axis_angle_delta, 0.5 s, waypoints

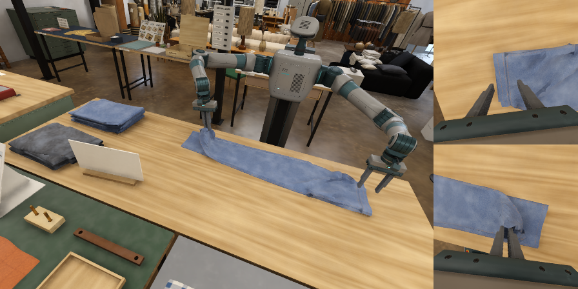R 635 -385 944, 0 17 -99, 1 -99 -17, 10. L 712 471 912, 0 0 -100, 0 -100 0, 66. Base. Camera 1602 -25 1617, -76 -23 -61, -35 93 8

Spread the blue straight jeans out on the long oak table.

right position: 0.0 -5.7 -7.0; rotation: 1.00 -0.07 0.02 5.4; gripper: 0.6
left position: 0.0 0.0 0.0
base: 0.0 0.0 0.0
